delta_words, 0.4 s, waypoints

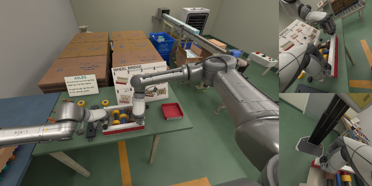R 9 573 364, 0 100 0, -12 0 -99, 10, tips 16 32 134, 17 69 135, 7 47 75, -11 44 67. L -195 573 328, 0 100 0, -76 0 -64, 10, tips 16 -32 134, 16 -69 135, 7 -47 75, -11 -43 66. Base. Camera 665, 0 69 72, 100 0 0

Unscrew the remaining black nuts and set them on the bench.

R up 2 close 10t501520494i503480493m500500495r500501495 L up 3 close 10t502480494i503520493m500500495r500499496 B500500500
